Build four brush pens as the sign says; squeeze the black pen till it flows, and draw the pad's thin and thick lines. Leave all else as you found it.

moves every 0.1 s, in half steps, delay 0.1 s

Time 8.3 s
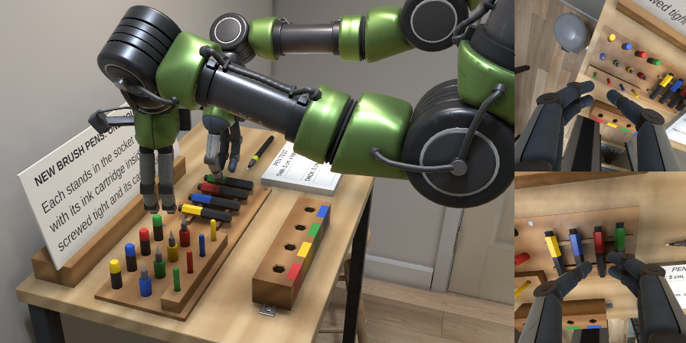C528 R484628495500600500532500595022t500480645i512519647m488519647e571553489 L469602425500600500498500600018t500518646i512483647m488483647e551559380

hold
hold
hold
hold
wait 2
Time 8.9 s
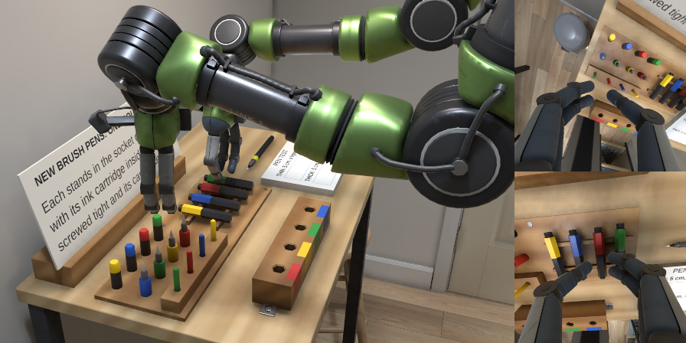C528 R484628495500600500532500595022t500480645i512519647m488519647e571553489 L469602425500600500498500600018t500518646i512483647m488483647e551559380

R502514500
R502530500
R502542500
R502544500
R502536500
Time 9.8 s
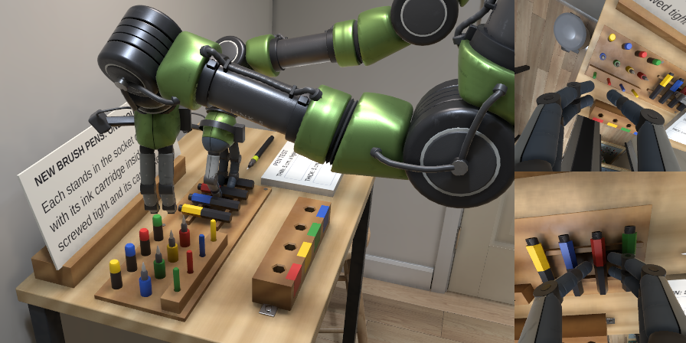C528 R483638496500600500532500595022t500480645i512519646m488519646e567551490 L469602425500600500498500600018t500518646i512483647m488483647e551559380

R504502498500500500500t500504500i500496500m500496500
Rm500495500
Rt500505500i500496500m500495500
R502498500t500499500i500501500m500498500
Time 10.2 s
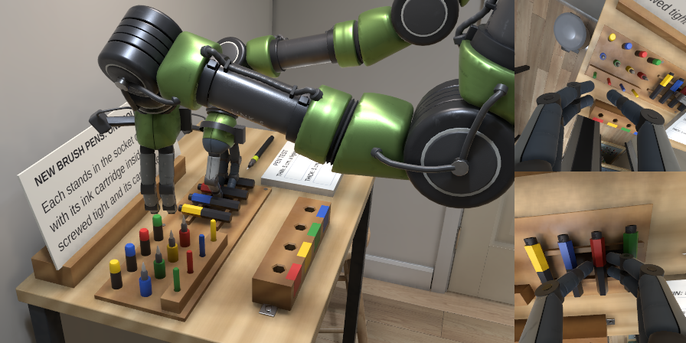C528 R484638496500600500532500595016t500482645i512516647m488516647e567551490 L469602425500600500498500600018t500518646i512483647m488483647e551559380

Rt500503499i500498499m500498499
Rt500507497i500495498m500495498
Rt500510496i500493497m500493497
Ri500493498
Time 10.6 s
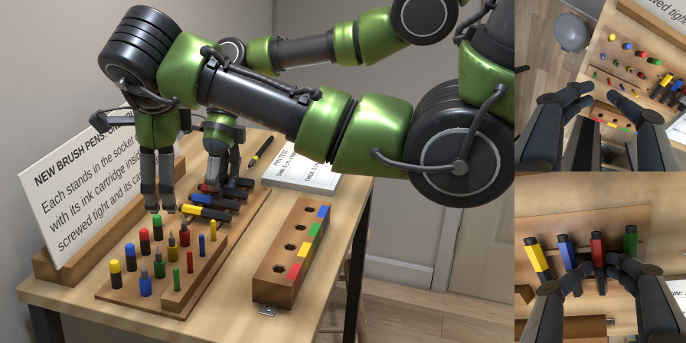C528 R484638496500600500532500595015t500483645i512515646m488515646e567551490 L469602425500600500498500600018t500518646i512483647m488483647e551559380

hold
hold
hold
hold
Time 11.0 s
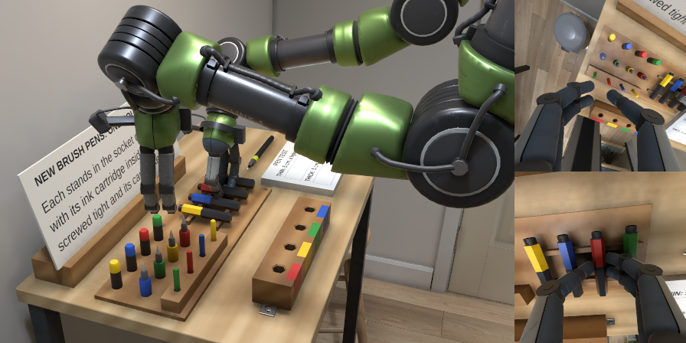C528 R484638496500600500532500595014t500484645i512515646m488515646e567551490 L469602425500600500498500600018t500518646i512483647m488483647e551559380

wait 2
R502482498502498504500
R504462498501496512500
R507430495502494524500
R511408485503492536500
R523412462504488547500
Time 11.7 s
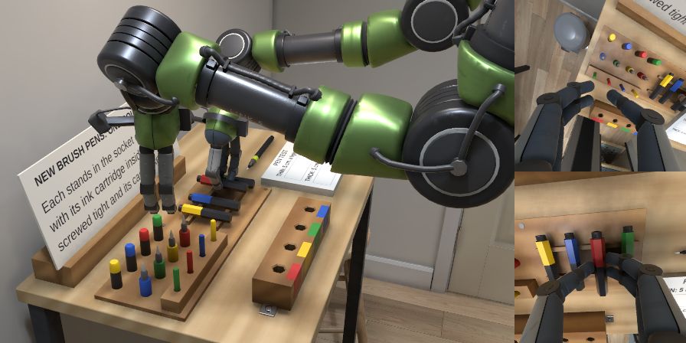C528 R483632495493600501530501595014t500484645i512515646m488515646e573554488 L469602425500600500498500600018t500518646i512483647m488483647e551559380

R534432439503484554500
R542458417503484560500
R544476408504484563500
R547488402504484563500
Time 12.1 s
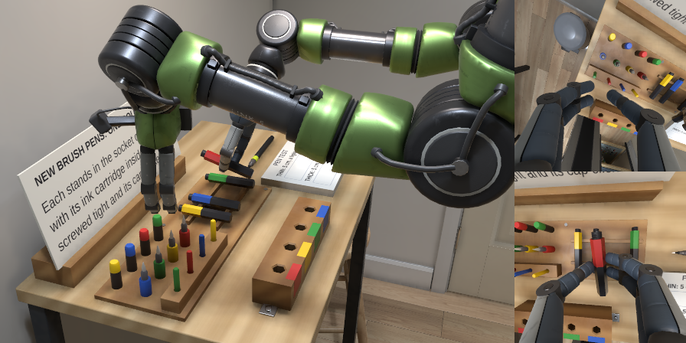C528 R488619484458591500519509598014t500484645i512515646m488515646e602562479 L469602425500600500498500600018t500518646i512483647m488483647e551559380

R545492402504484563500
R545494402504484563500
R545494404504482563500
R547494404502482562500
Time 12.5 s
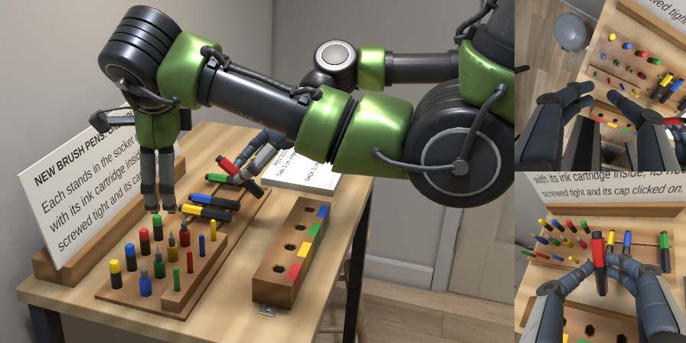C528 R495617468430571498507510599014t500484645i512515646m488515646e619561476 L469602425500600500498500600018t500518646i512483647m488483647e550559380

R547496404502484562500
R545496404502484562500
R545500406504484563500
R543508403504484563500
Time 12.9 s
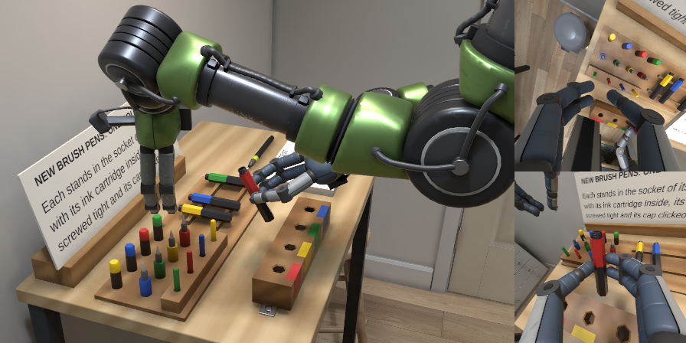C528 R503615448407535489491508599014t500484645i512515646m488515646e631559481 L469602425500600500498500600018t500518646i512483647m488483647e550559381

R542520407505486559500
R533524425504488545500
R523522450503492530500
R512512473501496516500
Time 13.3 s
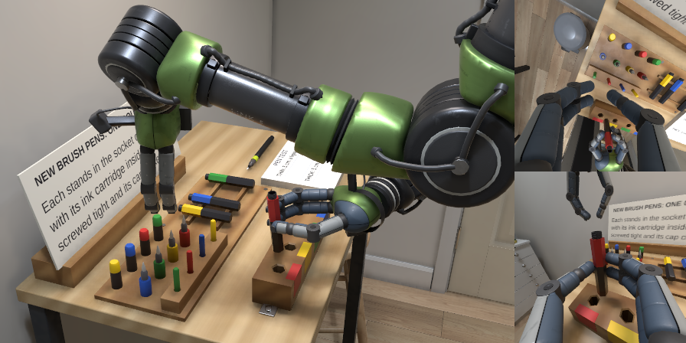C528 R510618432402505482482501598014t500484645i512515646m488515646e623561483 L469602425500600500498500600018t500518646i512483647m488483647e550559381

hold
hold
hold
hold
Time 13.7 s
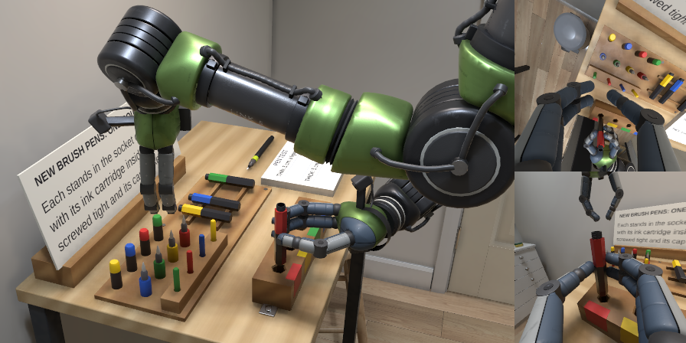C528 R511619430402500481481500598014t500484645i512515646m488515646e621561483 L469602425500600500498500600018t500518646i512483647m488483647e550559380

hold
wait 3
R500506498
R500512498500502500500
R500522498
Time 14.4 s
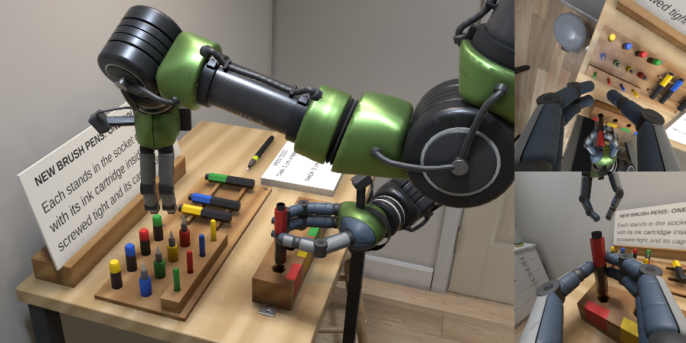C528 R511620430402500481481500598014t500484645i512515646m488515646e620561482 L469602425500600500498500600018t500518646i512483647m488483647e550559380

R500528500500502502500
R500532500
R500532500500502500500
R502530500
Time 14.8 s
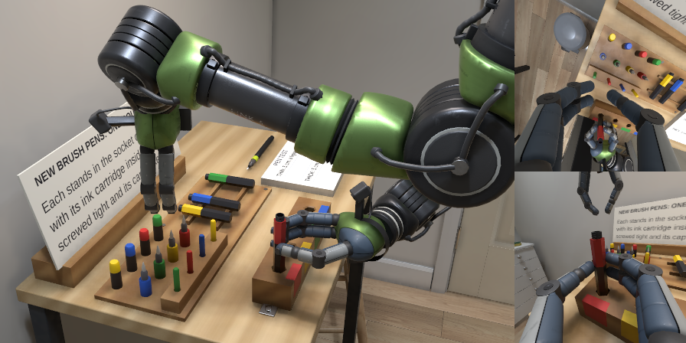C528 R510625430402499482482500598014t500484645i512515646m488515646e615562480 L469602425500600500498500600018t500518646i512483647m488483647e550559380

R502526500
R502516500
hold
Rt500507498i500492497m500493498
